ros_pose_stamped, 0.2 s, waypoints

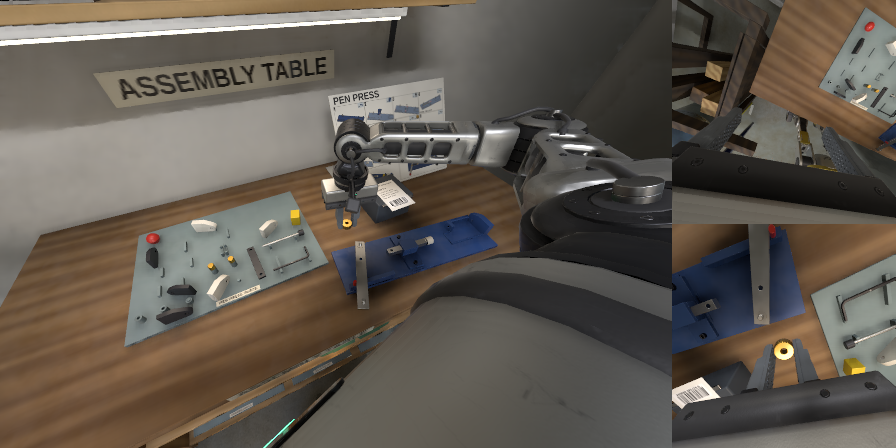R 377 -298 940, 0 1 -100, 41 91 1, 25. L 437 362 1250, 0 0 -100, 0 -100 0, 110. Base. Head -38 48. Camera 102 -49 1344, 53 -41 -74, -62 -79 0
right_pose: {position: {x: 0.3774, y: -0.2983, z: 0.9397}, orientation: {x: 0.209, y: 0.978, z: 0.007, w: 0.000}}
right_gripper: {position: 0.0247}
left_pose: {position: {x: 0.4368, y: 0.3624, z: 1.2499}, orientation: {x: 1.000, y: 0.000, z: 0.000, w: 0.000}}
left_gripper: {position: 0.1100}
base: {forward: 0.0000, left: 0.0000, turn_left: 0.000}
head: {pan: -0.665, tilt: 0.837}

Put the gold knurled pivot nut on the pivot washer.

right_pose: {position: {x: 0.3526, y: -0.3009, z: 0.9398}, orientation: {x: 0.027, y: 1.000, z: 0.005, w: -0.002}}
right_gripper: {position: 0.0015}
left_pose: {position: {x: 0.4367, y: 0.3624, z: 1.2500}, orientation: {x: 1.000, y: 0.000, z: 0.000, w: 0.000}}
